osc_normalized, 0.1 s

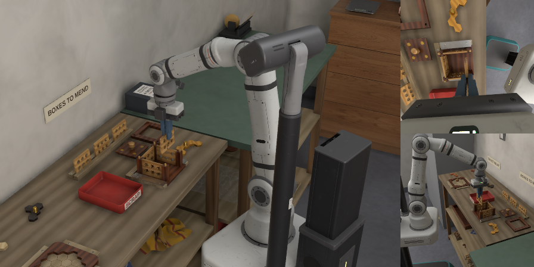R 470 22 159, -3 -1 -100, -96 -29 3, 4. Base. Camera -743 1175 1167, 58 -63 -51, -73 -68 1

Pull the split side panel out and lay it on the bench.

[0.111, 0.070, -0.017, -0.022, 0.069, 0.000, 1.00, 0.000, 0.000, 0.000]
